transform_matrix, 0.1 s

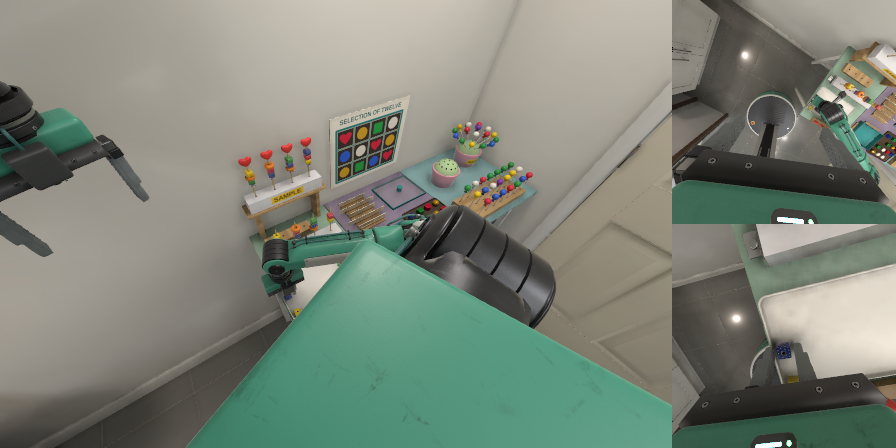R 438 -266 27, 1 1 -100, -41 -91 -1, 29. L 498 -58 526, 0 0 -100, 0 -100 0, 110. Camera 102 -65 775, 39 -53 -75, -80 -59 0
right matrix: 0.913 -0.407 0.007 0.438 -0.407 -0.913 0.006 -0.266 0.004 -0.009 -1.000 0.027; gripper: 0.029
left matrix: 1.000 0.000 -0.002 0.498 0.000 -1.000 0.002 -0.058 -0.002 -0.002 -1.000 0.526; gripper: 0.110

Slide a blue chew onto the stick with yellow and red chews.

right matrix: 0.913 -0.409 0.007 0.438 -0.409 -0.913 0.006 -0.266 0.004 -0.009 -1.000 0.025
left matrix: 1.000 0.000 -0.002 0.498 0.000 -1.000 0.001 -0.058 -0.002 -0.001 -1.000 0.526
